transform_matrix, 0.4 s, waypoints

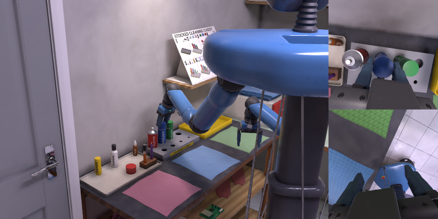R 527 69 92, 0 0 -100, 0 -100 0, 94. L 610 537 151, 21 27 -94, 79 -62 0, 44. Base. Camera -1204 334 938, 93 10 -36, 11 -99 0
right matrix: 1.000 0.000 0.000 0.527 0.000 -1.000 0.000 0.069 0.000 0.000 -1.000 0.092; gripper: 0.094
left matrix: 0.579 0.787 0.214 0.610 0.739 -0.617 0.270 0.537 0.344 0.002 -0.939 0.151; gripper: 0.044
base: 0.000 0.000 0.000

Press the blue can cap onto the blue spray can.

left matrix: 0.580 0.787 0.211 0.610 0.740 -0.617 0.266 0.537 0.340 0.002 -0.941 0.148; gripper: 0.034
